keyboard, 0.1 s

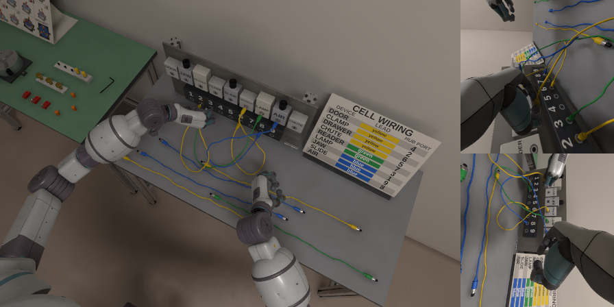R 170 1059 364, 71 62 33, -37 -7 93, 6, tips 24 39 133, 26 77 135, 9 54 93. L -103 1085 695, 35 57 74, -90 0 43, 0, tips 24 -43 132, 28 -73 135, 9 -56 78. Base. Camera 1279, 0 91 42, 100 0 0

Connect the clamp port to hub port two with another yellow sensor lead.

R> x1 L> d5 r4 w11 x1
